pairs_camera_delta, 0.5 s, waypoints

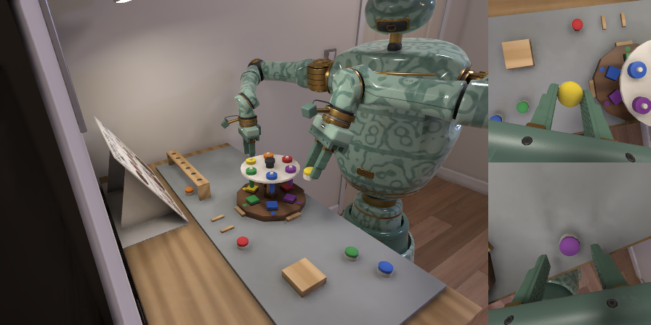R 21 -33 1140, 6 89 45, -31 -42 85, 54. L 162 17 702, -34 87 35, -17 -43 89, 30. Base. Camera 550, -5 -89 -45

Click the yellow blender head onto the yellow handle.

R: position x=+0 y=+0 z=+0 rotation rx=-0.1 ry=+0.0 rz=+0.0 | L: position x=-109 y=-65 z=+146 rotation rx=+0.9 ry=+14.3 rz=+8.1 grip=-11 | base forward=+0 left=+0 turn_left=+0.0
